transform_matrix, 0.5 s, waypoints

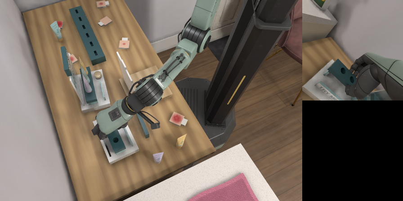R 431 474 92, 21 -13 -97, 83 55 10, 39, tips 19 25 149, 31 83 150, 8 84 150, -13 52 67. Base. Camera 249 795 934, 5 -48 -88, -100 -10 0
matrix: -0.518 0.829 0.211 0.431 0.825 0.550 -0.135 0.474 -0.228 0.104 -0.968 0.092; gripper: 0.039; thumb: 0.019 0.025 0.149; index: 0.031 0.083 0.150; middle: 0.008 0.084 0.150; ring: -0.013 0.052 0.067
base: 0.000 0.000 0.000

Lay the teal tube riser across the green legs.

matrix: -0.518 0.829 0.211 0.429 0.825 0.549 -0.134 0.476 -0.227 0.105 -0.968 0.090; gripper: 0.024; thumb: 0.020 0.042 0.146; index: 0.030 0.076 0.148; middle: 0.008 0.076 0.148
